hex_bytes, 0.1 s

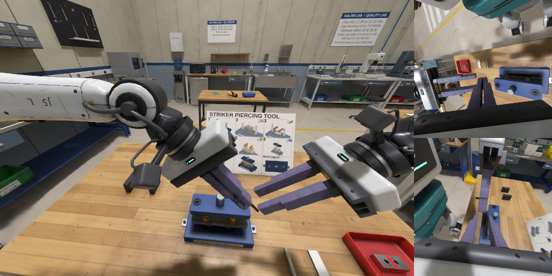R 118 256 183, -76 64 7, 9 0 100, 30. L 74 253 181, 64 77 -5, -76 64 6, 5. Base. Camera 498, 0 51 86, 100 0 0

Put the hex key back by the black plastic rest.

802808865800800800C4F800800800800800800FFF800800800
